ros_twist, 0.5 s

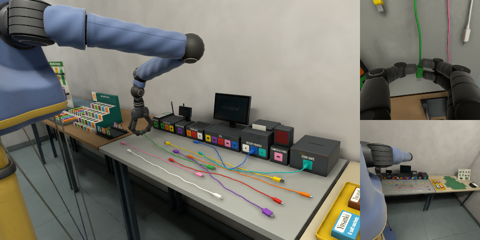R 612 -104 58, 5 10 -99, -91 42 0, 7, tips 0 -17 158, 15 10 159, -15 16 160. Base. Camera -368 -1119 570, 77 56 -31, 57 -82 -9

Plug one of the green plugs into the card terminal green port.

twist: {linear: {x: 0.094, y: 0.095, z: 0.013}, angular: {x: 0.00, y: 0.01, z: -1.15}}
gripper: {position: 0.000}
thumb: {thumb_x: 0.000, thumb_y: 0.006, thumb_z: -0.005}
index: {index_x: 0.000, index_y: -0.006, index_z: -0.004}
middle: {middle_x: 0.000, middle_y: -0.006, middle_z: -0.004}
cmd_vel: {linear: {x: 0.000, y: 0.000}, angular: {z: 0.000}}
